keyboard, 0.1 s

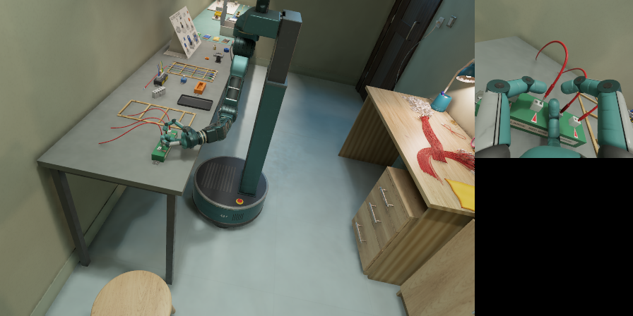R -205 735 1015, -99 7 14, 14 -6 99, 26, tips 0 -22 137, 19 11 136, -17 10 135. Base. Camera 1620, 10 62 78, 99 -16 0

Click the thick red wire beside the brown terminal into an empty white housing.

> a1 k1 l4 z5
